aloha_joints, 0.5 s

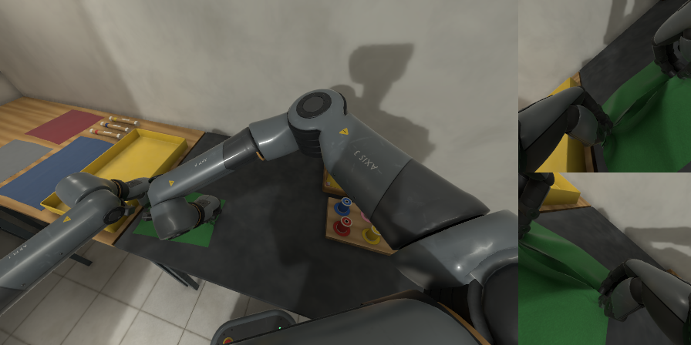R joints 94 15 -99 89 -118 86 -51, 452 84 -1, 0 0 -100, 87 -49 0, 0, tips 18 44 119, 25 59 123, 6 56 121, -13 41 60. L joints 10 64 -26 122 51 -56 16, 527 243 24, 0 0 -100, -87 49 0, 0, tips 16 -41 122, 24 -48 124, 6 -44 123, -14 -43 56. Torso joints 616. Base. Head -12 48. Camera 127 -16 553, 65 -14 -74, -21 -98 0
[0.174, 1.121, -0.450, 2.132, 0.891, -0.973, 0.287, 0.00, 0.016, -0.041, 0.122, 0.024, -0.048, 0.124, 0.006, -0.044, 0.123, -0.014, -0.043, 0.056, 1.643, 0.261, -1.721, 1.554, -2.052, 1.496, -0.896, 0.00, 0.018, 0.044, 0.119, 0.025, 0.059, 0.123, 0.006, 0.056, 0.121, -0.013, 0.041, 0.060, 0.616, 0.000, 0.000, 0.000, -0.208, 0.839]

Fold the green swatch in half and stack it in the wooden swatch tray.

[0.175, 1.121, -0.450, 2.130, 0.893, -0.973, 0.286, 0.00, 0.021, -0.067, 0.109, 0.023, -0.032, 0.117, 0.006, -0.033, 0.116, -0.013, -0.043, 0.057, 1.640, 0.258, -1.723, 1.549, -2.051, 1.492, -0.900, 0.05, 0.017, 0.036, 0.123, 0.025, 0.057, 0.124, 0.006, 0.057, 0.123, -0.013, 0.042, 0.059, 0.616, 0.000, 0.000, 0.000, -0.207, 0.839]
